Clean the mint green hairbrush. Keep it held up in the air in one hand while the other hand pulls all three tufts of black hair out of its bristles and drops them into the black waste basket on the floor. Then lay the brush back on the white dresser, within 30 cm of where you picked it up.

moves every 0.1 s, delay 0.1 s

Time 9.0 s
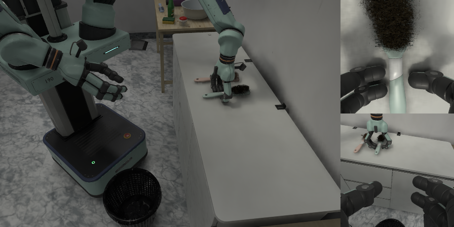C544 R458609397581557515520496402050t500463676i515535678m485535678e359492389 L556662447500600500518500402032t500528658i515473660m485474660e501533483

Lt500498500i500504500m500505500
Lt500497500i500504500m500505500
Lt500496500i500504500m500505500
Lt500496500i500504500m500505500
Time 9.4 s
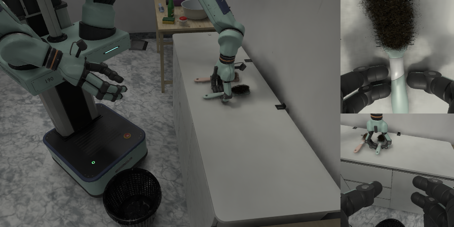C544 R458609397581557515520496402050t500463676i515535678m485535678e359492389 L556662447500600500518500402023t500525659i515478660m485480660e501533483

Lt500501500i500504500m500500501
Li500504501m500499500
Lt500496498i500502499m500504498
Lt500490495i500505497m500508496
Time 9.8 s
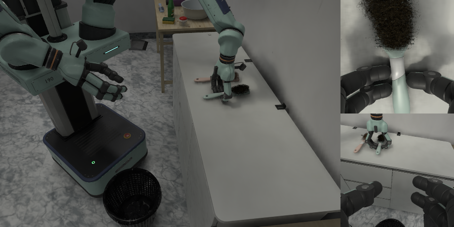C544 R458609397581557515520496402050t500463676i515535678m485535678e359492389 L556662447500600500518500402021t500525659i515482660m485481660e501532483

Lt500485493i500509495m500512495
R501499498501500500500 L500495500i500510495m500511495
R504497494503501499500 L500483500t500486494i500511495m500512495
R508495489505502497500 L497472499499501500500
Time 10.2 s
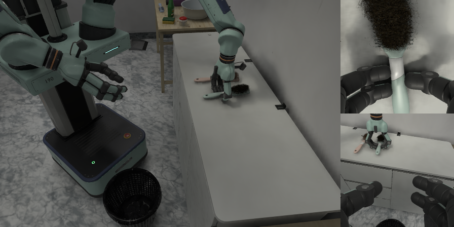C544 R458609397581557515520497402050t500463676i515535678m485535678e359492389 L556661447500600500518500402017t500522658i515482659m485482660e501532483

R510492485506502496500 L492464496498502500500m500513494
R512491482508502495500 L484465493497503500500
R513490479510502495500 L473473490495505499500
R513490478511502496500 L465484487494506499500
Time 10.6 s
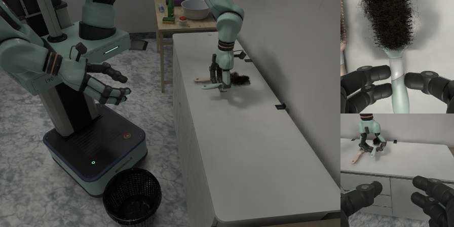C544 R463606390585550518517506402050t500463676i515535678m485535678e359494386 L551647445500600496515496401016t500521658i515482660m485482660e496522486

R510490479511501497500 L461492485493507499500
R507492481512500498500 L460496484492508499500
R504494483512499500500 L460498484492508499500
R502495485512499502500 L460498484492507499500
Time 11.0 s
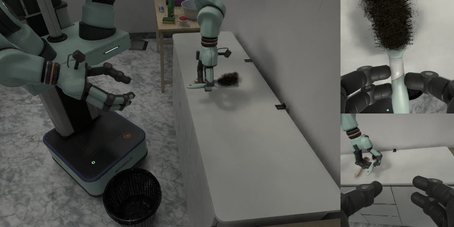C544 R467602381587543525517522404050t500463676i515535678m485535678e359498381 L535644439501599485504485401016t500521658i515482660m485482660e490511491

R499496487511498504500 L460499485492507500500
R496498488511498505500 L460499485492507500500
R494499489510498506500 L460499485492508499500
R493500490510498507500 L460498484492508499500
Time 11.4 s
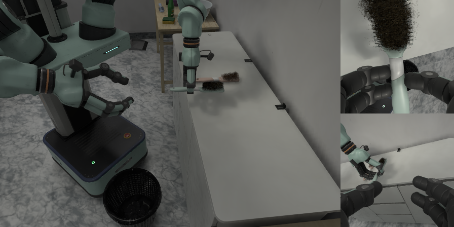C544 R466601376583543535518539410050t500463676i515535678m485535678e360500379 L518643432500597474493474404016t500521658i515482660m485483660e487506494

R492500491509498507500 L460498485492507499500
R491500492508498508500 L461498485492507499500
R489501493508498509500 L460499484492508499500
R489501493507498510500 L460499484492508500500
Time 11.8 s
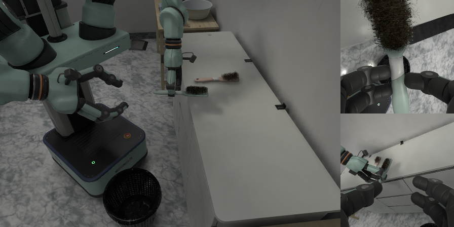C544 R462601373577547543515552416050t500463676i515535678m485535678e361501378 L501642425499593463483464408016t500521658i515482660m485483660e485504497

R489501493507499511500 L460499485492508500500
R488500493506499511500 L460499485492507499500
R488500494506499510500 L460499485492507499500
R487500493506500511500 L460499484491508499500
